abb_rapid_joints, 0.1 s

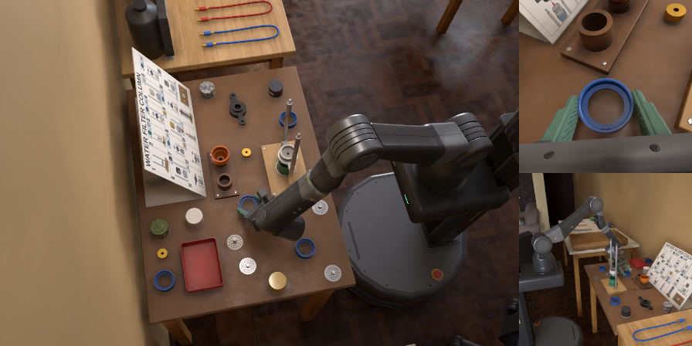R joints -10 67 75 108 -46 126, 644 -36 29, 37 -63 -68, -86 -50 0, 59. Torso joints 458. Base. Camera 768 539 1499, -11 -42 -90, -98 19 3
MoveAbsJ [-9.5,66.5,75.1,108.0,-45.8,126.2], vmax, fine, tool0;
g_MoveTo 58.9;
Set_torso [457.7];
Set_base [0.0,0.0,0.0];

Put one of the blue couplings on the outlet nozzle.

MoveAbsJ [-9.6,61.4,79.3,110.1,-43.4,120.9], vmax, fine, tool0;
g_MoveTo 47.9;
Set_base [0.2,-0.1,0.0];
